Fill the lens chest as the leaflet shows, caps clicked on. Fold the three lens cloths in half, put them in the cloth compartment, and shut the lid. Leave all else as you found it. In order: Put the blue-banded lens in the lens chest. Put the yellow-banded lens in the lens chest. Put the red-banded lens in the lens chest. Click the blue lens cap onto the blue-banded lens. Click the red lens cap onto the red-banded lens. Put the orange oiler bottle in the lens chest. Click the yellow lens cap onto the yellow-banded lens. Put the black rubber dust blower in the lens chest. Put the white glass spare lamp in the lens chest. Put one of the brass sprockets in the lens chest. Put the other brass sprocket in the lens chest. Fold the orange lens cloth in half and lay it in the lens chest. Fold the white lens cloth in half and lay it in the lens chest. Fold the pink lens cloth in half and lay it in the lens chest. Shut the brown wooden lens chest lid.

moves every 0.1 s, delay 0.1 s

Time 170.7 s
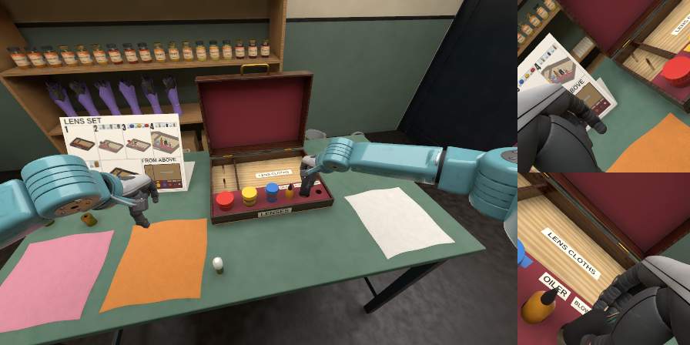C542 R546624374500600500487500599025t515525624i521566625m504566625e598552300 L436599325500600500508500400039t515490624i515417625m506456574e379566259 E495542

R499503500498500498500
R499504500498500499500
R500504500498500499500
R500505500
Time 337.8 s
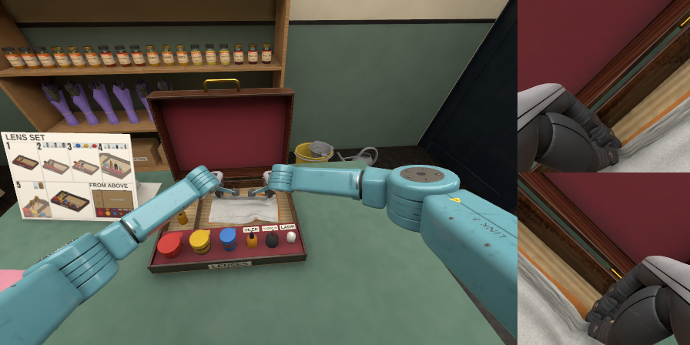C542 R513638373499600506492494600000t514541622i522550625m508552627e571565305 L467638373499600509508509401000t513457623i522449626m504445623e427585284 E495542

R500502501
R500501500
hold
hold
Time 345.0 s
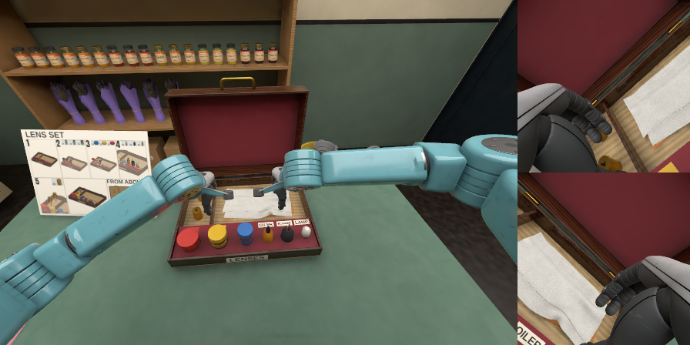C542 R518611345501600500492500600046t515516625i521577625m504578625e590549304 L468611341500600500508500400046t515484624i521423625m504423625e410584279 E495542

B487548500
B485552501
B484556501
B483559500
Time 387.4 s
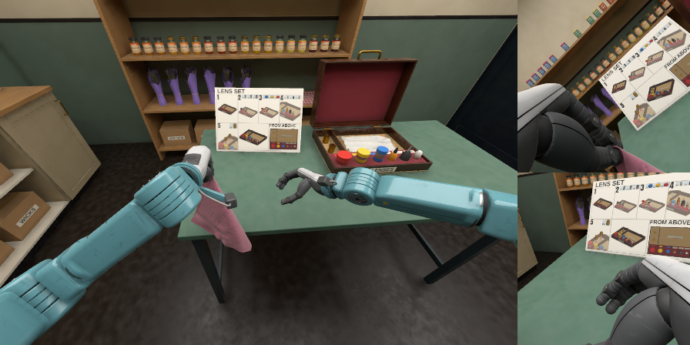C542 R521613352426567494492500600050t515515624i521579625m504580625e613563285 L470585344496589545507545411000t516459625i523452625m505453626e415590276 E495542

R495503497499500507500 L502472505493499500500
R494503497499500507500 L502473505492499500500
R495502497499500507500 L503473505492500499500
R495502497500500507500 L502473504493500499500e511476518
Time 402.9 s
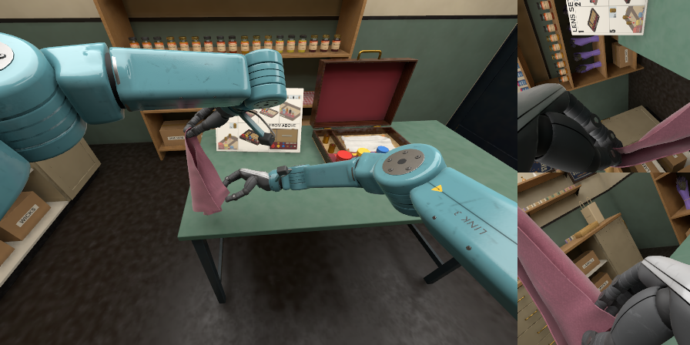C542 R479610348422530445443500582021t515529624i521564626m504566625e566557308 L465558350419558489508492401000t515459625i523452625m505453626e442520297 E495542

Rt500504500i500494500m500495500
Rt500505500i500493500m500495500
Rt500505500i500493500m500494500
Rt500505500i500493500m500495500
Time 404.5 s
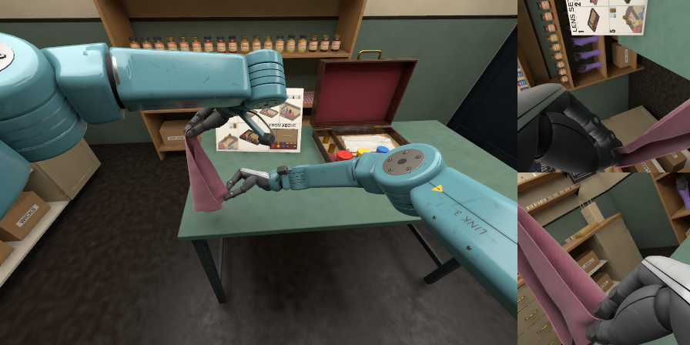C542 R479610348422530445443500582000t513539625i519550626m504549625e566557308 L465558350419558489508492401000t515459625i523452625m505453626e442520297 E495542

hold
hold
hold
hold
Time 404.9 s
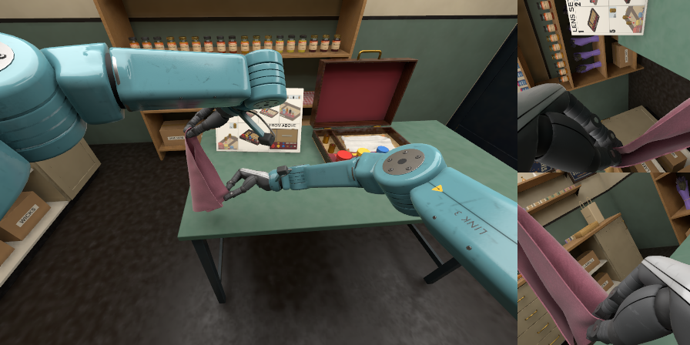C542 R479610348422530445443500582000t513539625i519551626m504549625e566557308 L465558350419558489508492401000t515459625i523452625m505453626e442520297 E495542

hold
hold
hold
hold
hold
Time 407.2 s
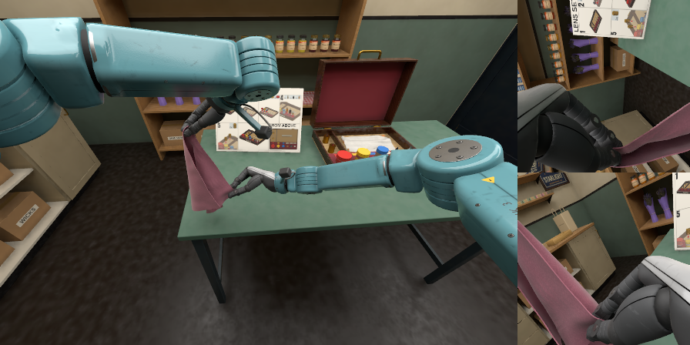C542 R484607348415538463461501592000t513539625i519551626m504549625e581552307 L464557349423563489508492401000t515459625i523452625m505453626e440514295 E495542

R507493498502511496500 L499498499501500496500
R507493498502511496500 L499498499500500496500
R508493497501511496500 L498498499500500496500
R509493498501511496500 L498498499501500496500
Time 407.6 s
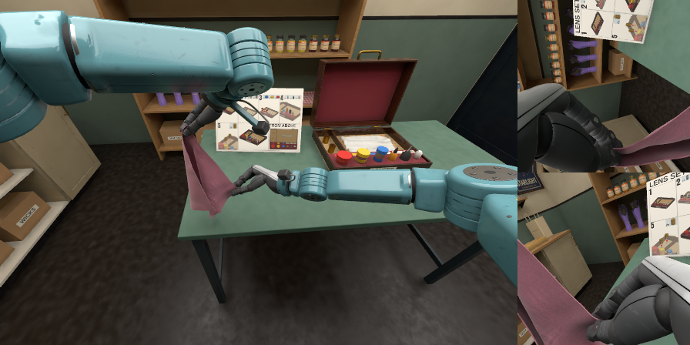C542 R486604347413544478476501597000t513539625i519551626m504549625e592560301 L464557348427568489507492401000t515459625i523453625m505453626e437513295 E495542

R508492499502511496500 L498498498501500496500
R508492500502511496500 L498498498500499496500
R508491500502510495500 L498498498500499495500
R509490499501508494500 L499498498501500495500
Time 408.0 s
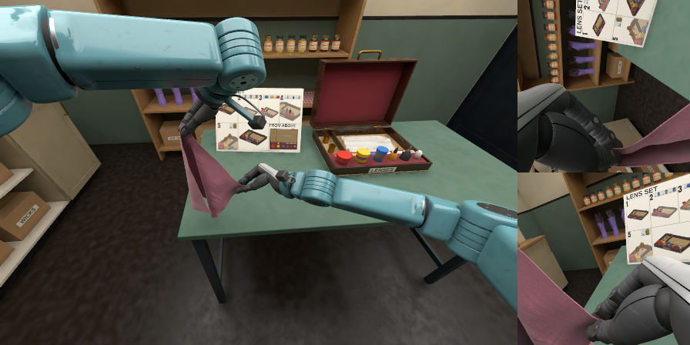C542 R490601347414550493492500600000t513539625i519551626m504549625e597574292 L463556348432572490508493401000t515459625i523453625m505453626e434512294 E495542

R510487499501504492500 L498498498502500494500
R512485499501501490500 L497497498502499492500
R513484499501500489500 L497497498501499491500e485496495
R513484499501499488500 L497497497501500491500
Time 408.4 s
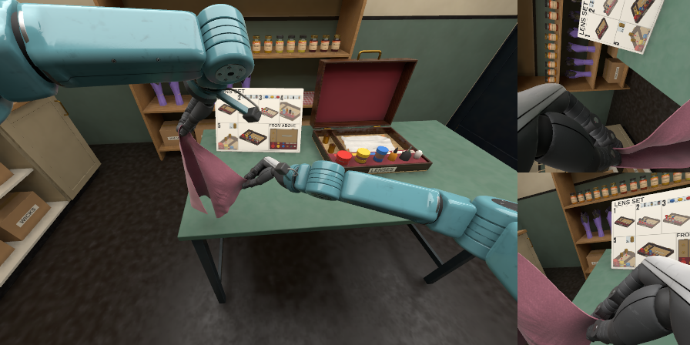C542 R496595347422562498497499600000t513539625i519551626m504549625e601569293 L462555347441580491507494400000t515459625i523453625m505453626e428512293 E495542

R513483499500499488500 L498498497501500492500e487494494
R513482500500500488500 L498499497501499492500
R512482499501499488500 L498499497501499492500
R512482499501499488500 L498499497502500491500e486498495
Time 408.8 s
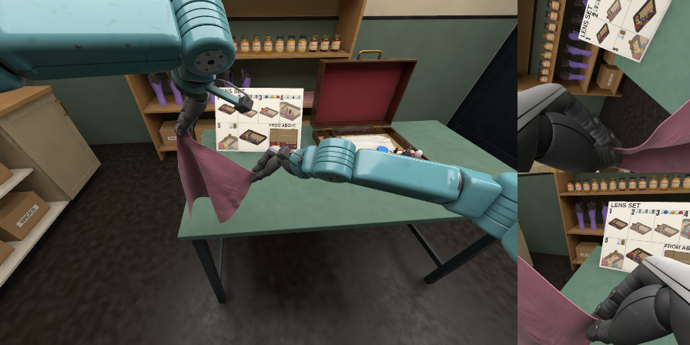C542 R501589346432574498496499600000t513539625i519551626m504549625e602561295 L462555346450586492507495400000t515459625i523453625m505453626e424510291 E495542

R511482499500499488500 L499499497502500491500
R511482499500500488500 L499499497501499491500
R510482500501500488500 L500500497501499492500
R510482500501499488500 L500500497501500492500
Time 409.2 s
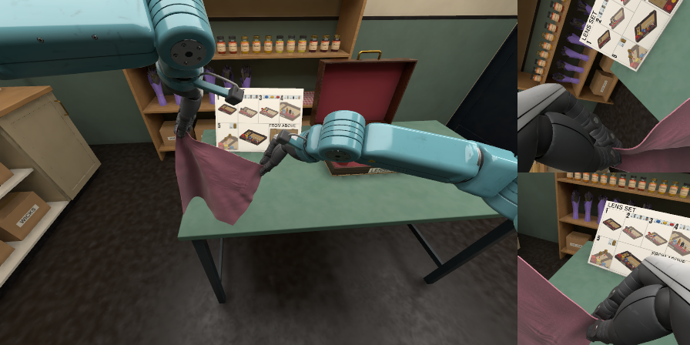C542 R506582346446584498495499600000t513539625i519551626m504549625e603552297 L462555344461592493508496400000t515459625i523453625m505453626e418510290 E495542

R509482499501499488500 L500500497501500492500
R509481499501500488500 L501501497502500491500
R508481499500500488500 L501502498502499491500
R508481499500499488500 L502501497501499491500
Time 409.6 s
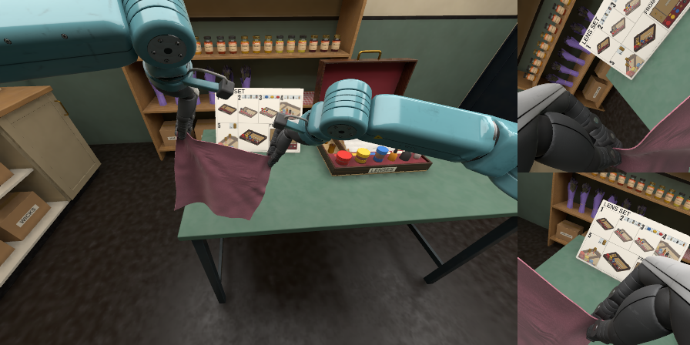C542 R511575346461592499494499600000t513539625i519551626m504549624e601543299 L463555343473596496507498400000t515459625i523453625m505453626e413512288 E495542

R508481499501499488500 L502501497501500492500
R507481499501499487500 L503501497501500492500
R506481499501500487500 L503502497501500492500
R506481499501500488500 L503502498501499491500
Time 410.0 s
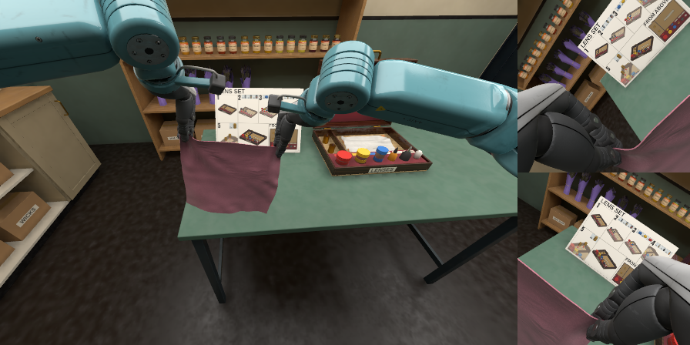C542 R515567345479598500493499600000t513539625i519551626m504549624e597535301 L464555342484599497507498400000t515459625i523453625m505453626e408514287 E495542

R506482499500500489500 L503502498502499492500
R505483500500500490500 L503501498502500493500
R504487500500500492500 L503502498501500494500
R502490499501499493500 L503502499500500495500
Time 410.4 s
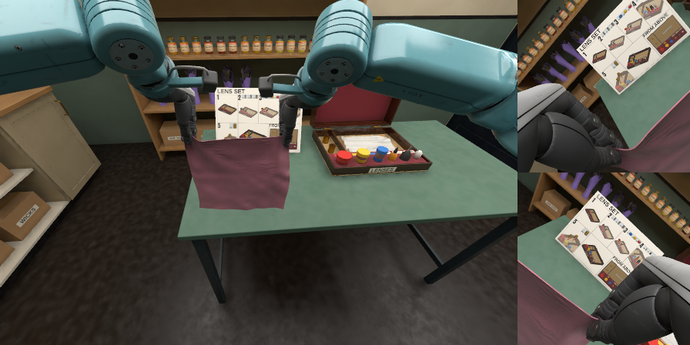C542 R518560345494600500493500600000t513539625i519551626m504549624e593527302 L466556341495600499508500400000t515459625i523453625m505453626e404517286 E495542

R502493500501499495500 L502501499500500497500
R501496500500500497500 L501500499501500498500
R500498500
hold
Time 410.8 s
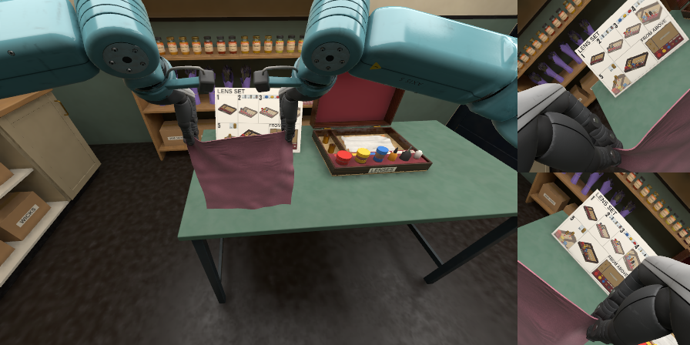C542 R519557345500600500492500600000t513539625i519551626m504549624e591524302 L467557341500600500508500400000t515459625i523453625m505453626e403518285 E495542

hold
hold
hold
hold
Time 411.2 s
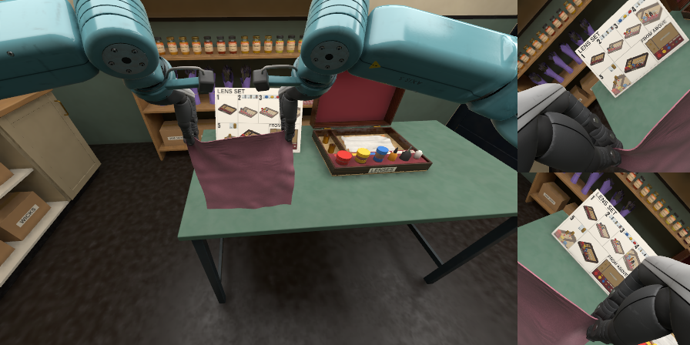C542 R519557345500600500492500600000t513539625i519551626m504549624e590524302 L467557341500600500508500400000t515459625i523453625m505453626e403518285 E495542

hold
hold
hold
hold
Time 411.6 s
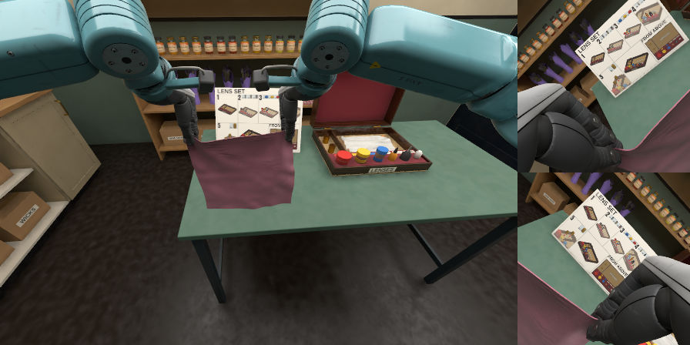C542 R519557345500600500492500600000t513539625i519551626m504549624e590524302 L467557341500600500508500400000t515459625i523453625m505453626e403518285 E495542

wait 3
R501500500
R502500500 L499500500
R503500500 L497500500
R503500501 L497500500
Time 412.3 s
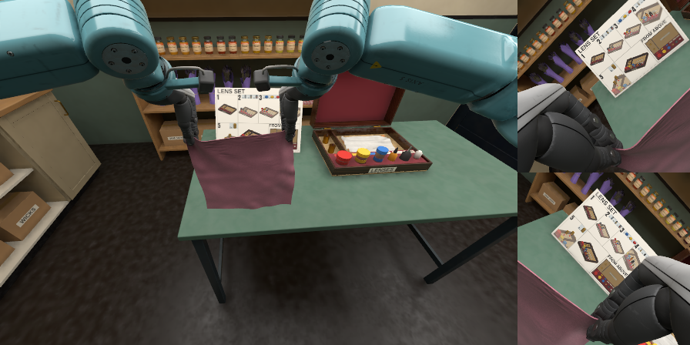C542 R519557345500600500492500600000t513539625i519551626m504549624e591524302 L467557341500600500508500400000t515459625i523453625m505453626e402518285 E495542

R503500501 L497501500
hold
R499500500 L500500500
R499500500500500500500
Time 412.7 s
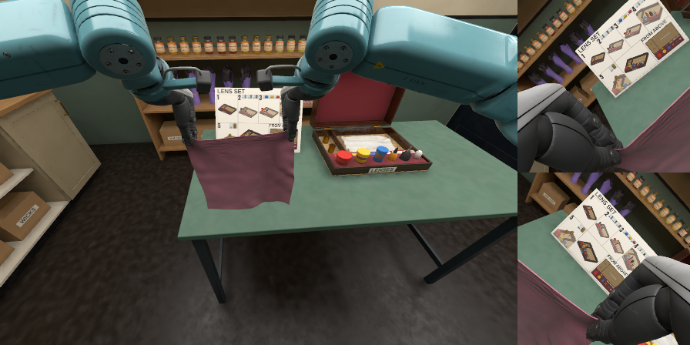C542 R520557345500600500492500600000t513539625i519551626m504549624e591524302 L466557341500600500508500400000t515459625i523453625m505453626e402518285 E495542

hold
hold
hold
hold
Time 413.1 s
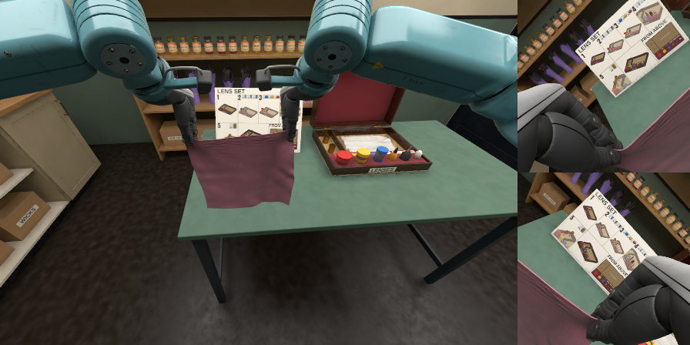C542 R519557345500600500492500600000t513539625i519551626m504549624e591524302 L466557341500600500508500400000t515459625i523453625m505453626e402518285 E495542

L500500500
hold
B502496500
B505491500
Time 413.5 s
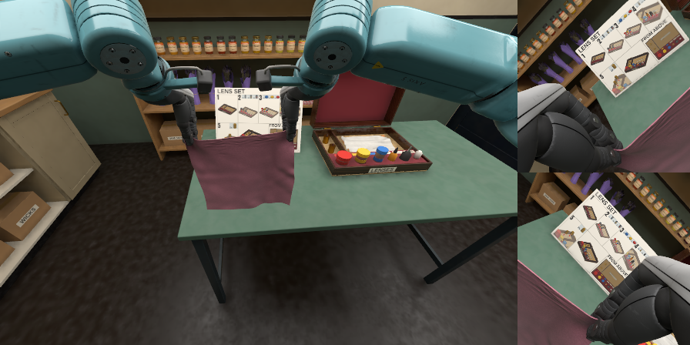C542 R519557345500600500492500600000t513539625i519551626m504549624e591524302 L466557341500600500508500400000t515459625i523453625m505453626e402518285 E495542

B508486500
B511480500
B513474499
B516470499
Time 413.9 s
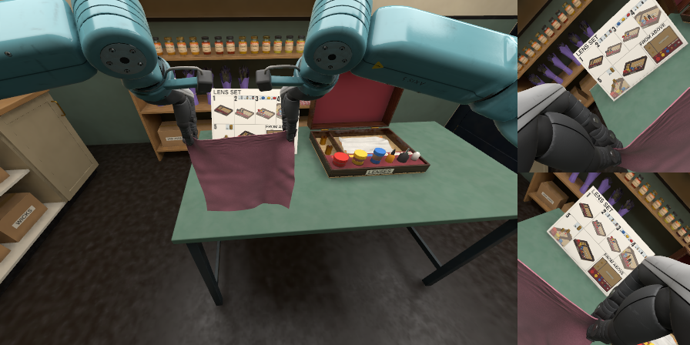C542 R519557345500600500492500600000t513539625i519551626m504549624e593524303 L466557341500600500508500400000t515459625i523453625m505453626e404518286 E495542

B519466500
B521461500
B523456499
B525452499
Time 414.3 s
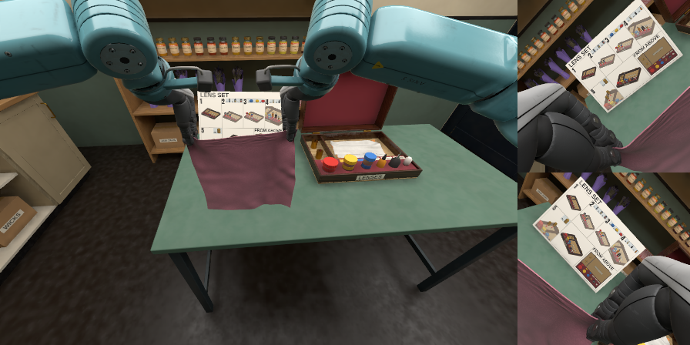C542 R519557345500600500492500600000t513539625i519551626m504549624e592524302 L466557341500600500508500400000t515459625i523453625m505453626e403518285 E495542

B527449499
B529447500
B531444500
B532441499
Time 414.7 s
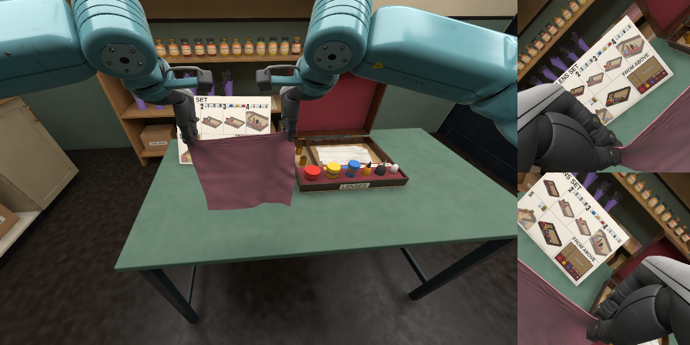C542 R519557345500600500492500600000t513539625i519551626m504549624e594524304 L466557341500600500508500400000t515459625i523453625m505453626e405518287 E495542

B532439499
B533438499
B534437499
B534437499
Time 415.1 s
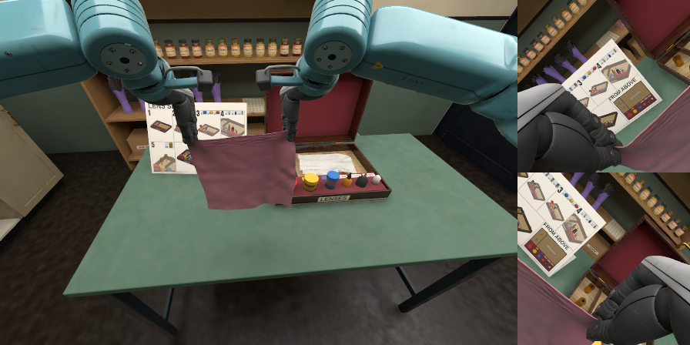C542 R519557345500600500492500600000t513539625i519551626m504549624e594524304 L466557341500600500508500400000t515459625i523453625m505453626e406518287 E495542

B534437499
L500500500 B533437499
B533438499
B532440499
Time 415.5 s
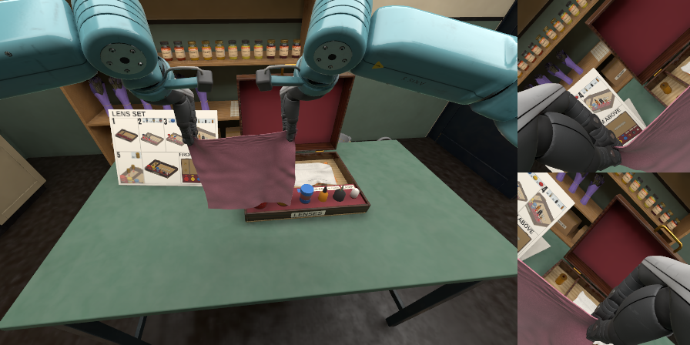C542 R519557345500600500492500600000t513539625i519551626m504549624e594524304 L466557341500600500508500400000t515459625i523453625m505453626e405518287 E495542

B531442499
B530444500
B529447500
B527451499
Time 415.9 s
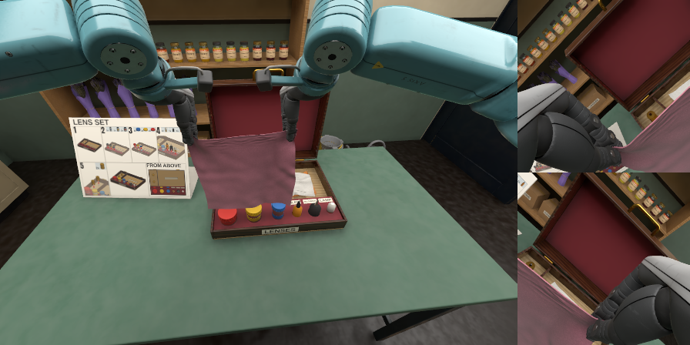C542 R519557345500600500492500600000t513539625i519551626m504549624e591524302 L466557341500600500508500400000t515459625i523453625m505453626e402518285 E495542

B525454499
B523458500
B520462500
B517467499
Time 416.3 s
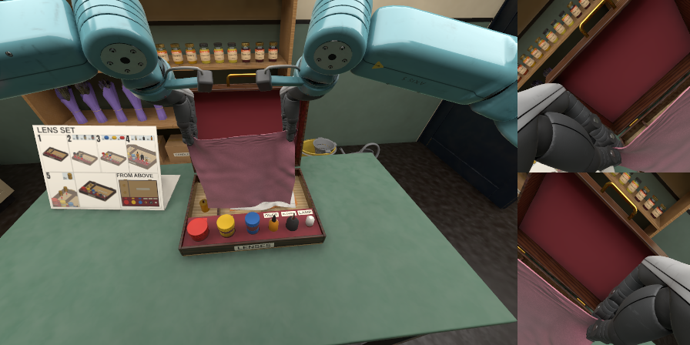C542 R519557345500600500492500600000t513539625i519551626m504549624e591524302 L466557341500600500508500400000t515459625i523453625m505453626e402518285 E495542

B515471499
B513476500
B510482500
B507487500
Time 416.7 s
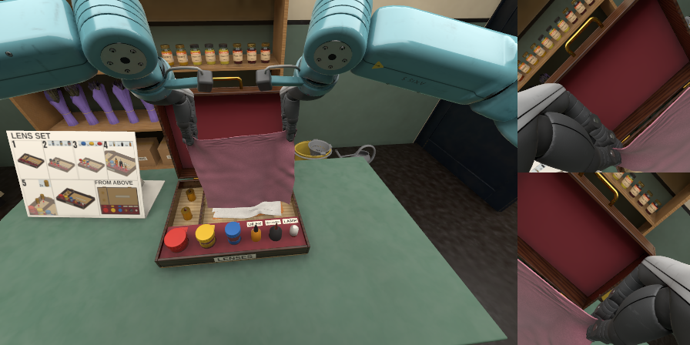C542 R519557345500600500492500600000t513539625i519551626m504549624e592524302 L466557341500600500508500400000t515459625i523453625m505453626e403518285 E495542

B504493500
hold
hold
hold
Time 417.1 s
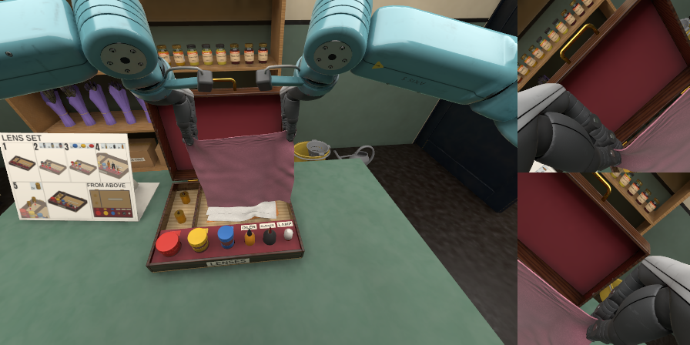C542 R519557345500600500492500600000t513539625i519551626m504549624e591524302 L466557341500600500508500400000t515459625i523453625m505453626e402518285 E495542

hold
hold
hold
hold
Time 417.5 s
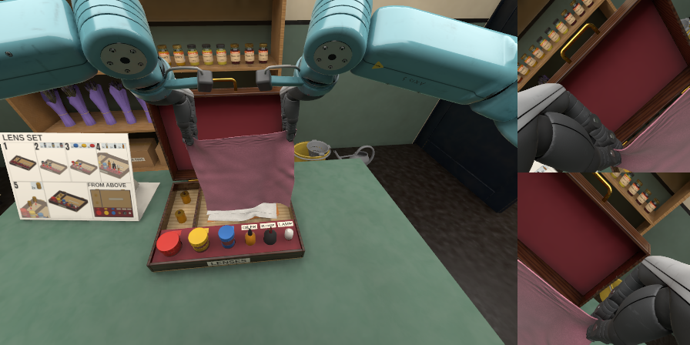C542 R519557345500600500492500600000t513539625i519551626m504549624e591524302 L466557341500600500508500400000t515459625i523453625m505453626e402518285 E495542

hold
hold
R500500500
hold
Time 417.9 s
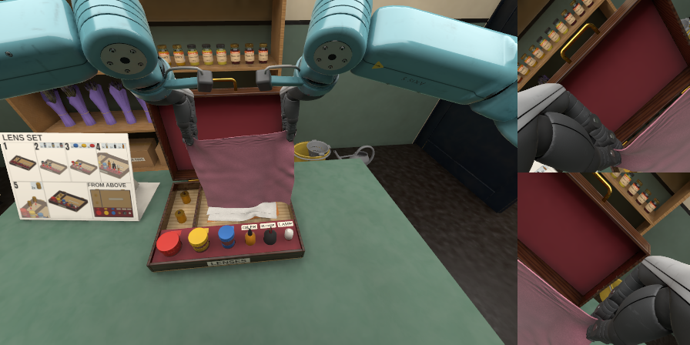C542 R519557345500600500492500600000t513539625i519551626m504549624e591524302 L466557341500600500508500400000t515459625i523453625m505453626e402518285 E495542

hold
hold
hold
hold
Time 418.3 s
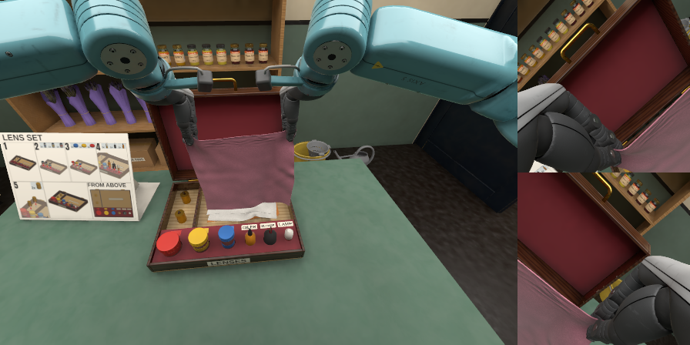C542 R519557345500600500492500600000t513539625i519551626m504549624e591524302 L466557341500600500508500400000t515459625i523453625m505453626e402518285 E495542

hold
hold
hold
hold
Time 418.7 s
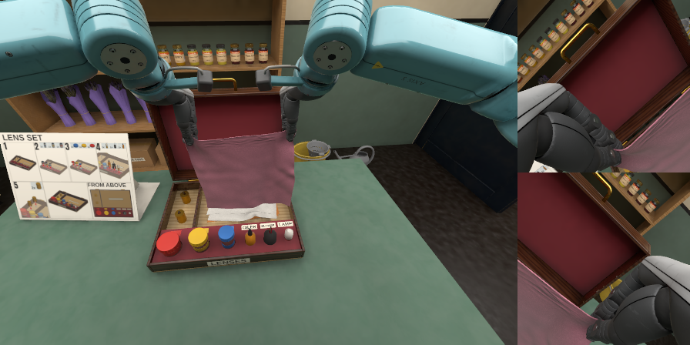C542 R519557345500600500492500600000t513539625i519551626m504549624e591524302 L466557341500600500508500400000t515459625i523453625m505453626e402518285 E495542

L500500500
hold
hold
R500502500 L500501500
R500504501 L499503500
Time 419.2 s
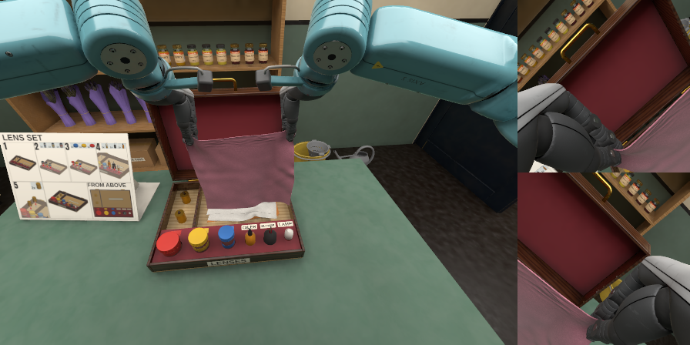C542 R519557345500600500492500600000t513539625i519551626m504549624e591524302 L466557341500600500508500400000t515459625i523453625m505453626e402518285 E495542

R499507501 L499507501
R499510501 L498511501
R498514502 L498514502
R497517503 L497517502
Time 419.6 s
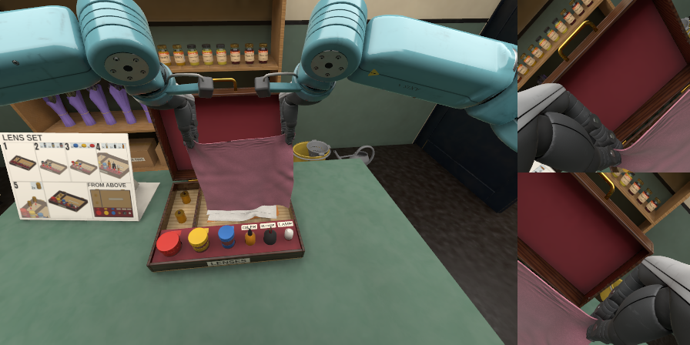C542 R519560345500600500492500600000t513539625i519551626m504549624e591526302 L466560341500600500508500400000t515459625i523453625m505453626e402520285 E495542

R497521503 L497520502
R497522503500499500500 L497522503500499500500
R497523503 L497522503
R497523503 L497522502
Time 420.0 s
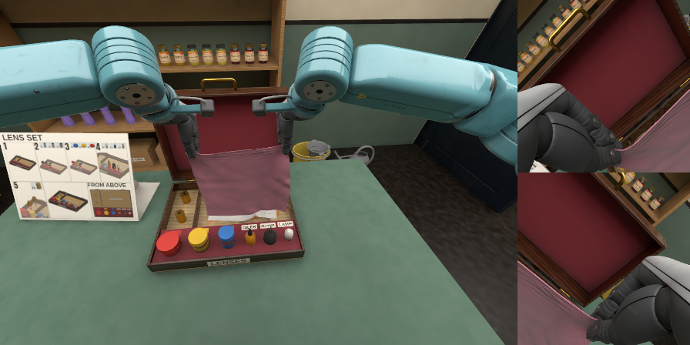C542 R518568347500600500492500600000t513539625i519551626m504549624e591530303 L465568342500600500509500400000t515459625i523453625m505453626e401524286 E495542

R497523503 L497521503
R497522504 L497521505e499508501
R498522506 L498521507e499508501
R498521509 L499520509e502509503
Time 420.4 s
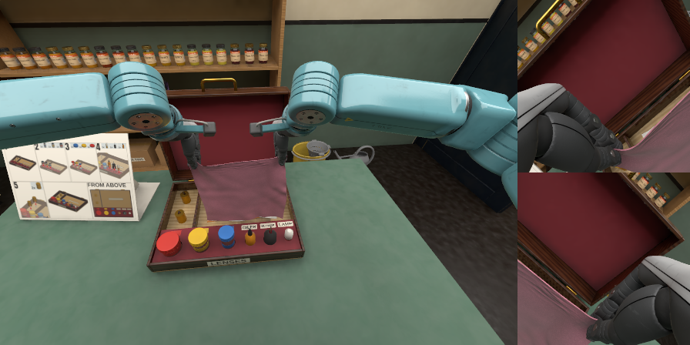C542 R516578348500600500491500600000t513539625i519551626m504549624e590535304 L464577344500600500509500400000t515459625i523453625m505453626e400528286 E495542

R499519512 L499517512
R499517514 L498515514
R498514517 L498513517
R498512519 L498512519
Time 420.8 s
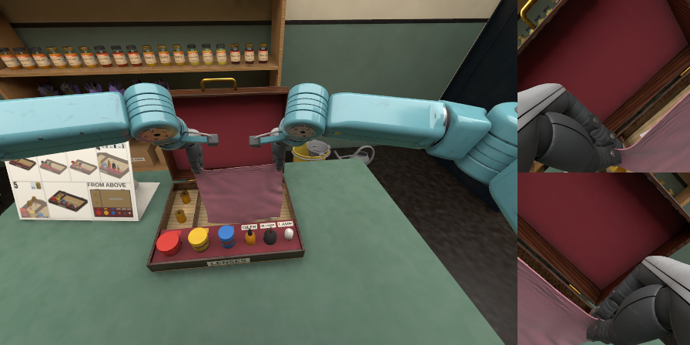C542 R516586353500600500491500600000t513539625i519551626m504549624e588539305 L463584348500600500509500400000t515459625i523453625m505453626e401532288 E495542

R498511520 L498511520
R498512520 L498510519
R499512518 L498511517
R499512515 L499511514
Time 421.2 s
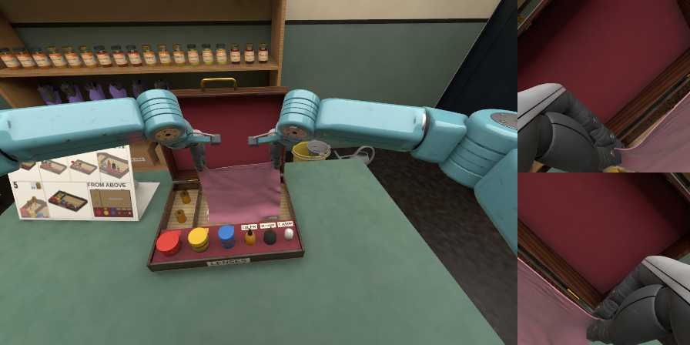C542 R515591361500600500491500600000t513539625i519551626m504549624e585542306 L462589356500600500509500400000t515459625i523453625m505453626e404535290 E495542

R499510512 L499510511
R499508509500500500500 L499508509
R499506506 L499506506
R500504503 L500504503
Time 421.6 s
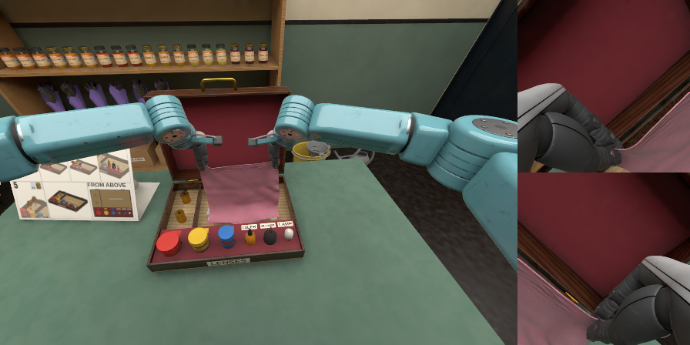C542 R514596366500600500491500600000t513539625i519551626m504549624e581544307 L462593362500600500509500400000t515459625i523453625m505453626e407538292 E495542

L500502501
R500500500
hold
hold
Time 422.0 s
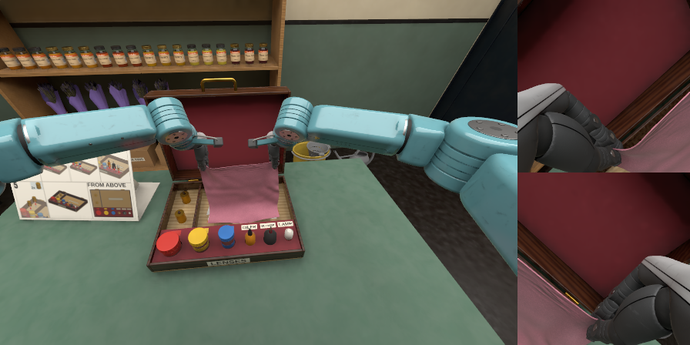C542 R515596367500600500491500600000t513539625i519551626m504549624e581544307 L462594362500600500509500400000t515459625i523453625m505453626e407539292 E495542

hold
R500500500
L500499499
hold
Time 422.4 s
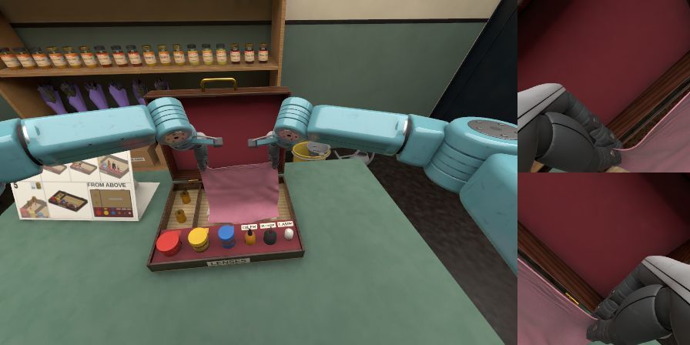C542 R514596367500600500491500600000t513539625i519551626m504549624e581544307 L462594362500600500509500400000t515459625i523453625m505453626e407539292 E495542

hold
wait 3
R500501501 L500501501
R500502503 L500503503
R499504506 L499505505
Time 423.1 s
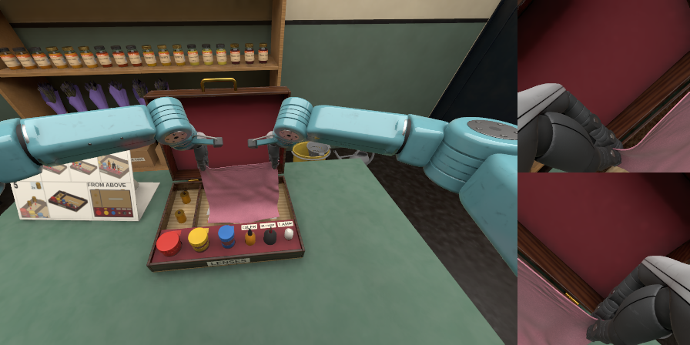C542 R514597367500600500491500600000t513539625i519551626m504549624e581544307 L462594363500600500509500400000t515459625i523453625m505453626e407539292 E495542

R499506508 L499506508e503500501
R499509510 L499508511
R499510513 L498510513
R498512515 L498513514
